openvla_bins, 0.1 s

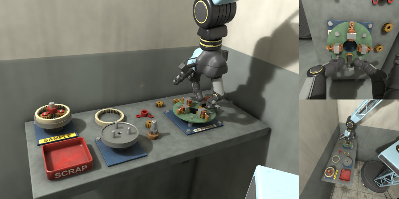R 177 -1 775, 5 83 56, -46 -48 75, 25, tips 0 -25 175, 30 125 157, 0 23 177, -30 125 157. Camera 411, 7 -89 -46

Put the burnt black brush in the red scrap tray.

128 129 129 128 128 128 31 128 128 128 128 128 128 128 127 128 128 128 128
